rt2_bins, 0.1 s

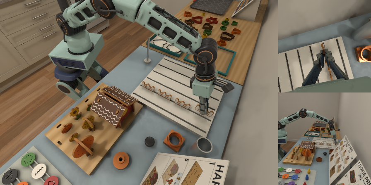R 727 -260 75, 31 -12 -94, -38 -92 0, 6. Base. Camera 512 -628 609, -12 60 -79, 98 21 0

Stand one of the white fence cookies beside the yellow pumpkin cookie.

0 121 126 144 128 128 128 242 128 128 128
